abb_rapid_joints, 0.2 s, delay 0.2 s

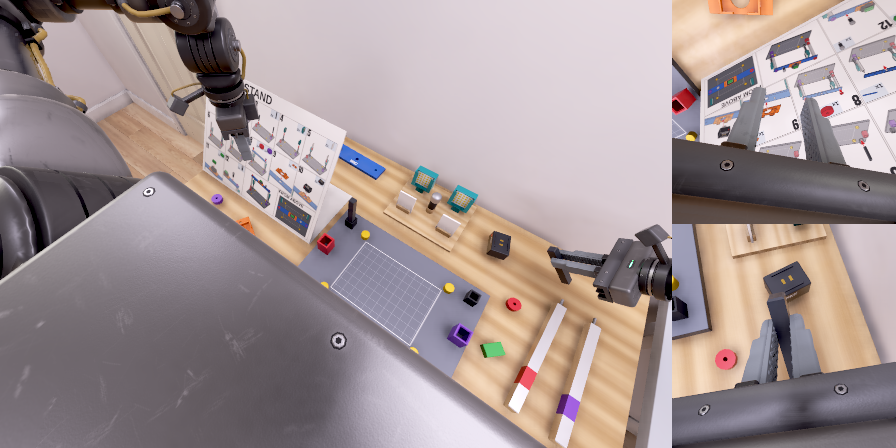R joints 85 48 -111 97 -25 15 -127, 566 -194 102, 18 69 -70, 98 -9 16, 13. L joints 130 75 -129 129 -84 7 101, 356 467 195, 0 0 -100, 65 76 0, 34. Torso joints 713. Base. Camera 105 40 633, 41 30 -86, 59 -81 0
T_ROB_R: MoveAbsJ [85.4,48.1,-111.2,96.9,-25.2,14.7,-126.8], vmax, fine, tool0;
T_ROB_R: g_MoveTo 12.8;
T_ROB_L: MoveAbsJ [129.7,74.7,-129.1,128.9,-83.7,7.5,100.6], vmax, fine, tool0;
T_ROB_L: g_MoveTo 33.8;
Set_torso [712.7];
Set_base [0.0,0.0,0.0];

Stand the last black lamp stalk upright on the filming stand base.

T_ROB_R: MoveAbsJ [76.5,52.6,-109.0,101.9,-10.6,22.6,-127.3], vmax, fine, tool0;
T_ROB_R: g_MoveTo 0.0;
T_ROB_L: MoveAbsJ [129.8,74.6,-129.0,128.9,-83.8,7.5,100.6], vmax, fine, tool0;
